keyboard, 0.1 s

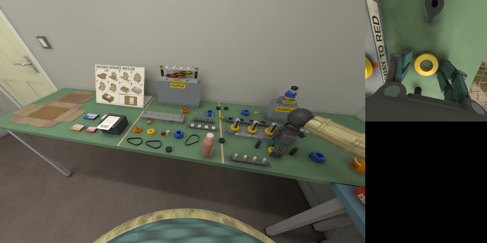R 522 569 424, 0 100 0, -38 0 -93, 71. Base. Camera 1455, 0 65 76, 100 0 0

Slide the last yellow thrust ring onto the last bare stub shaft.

> x25
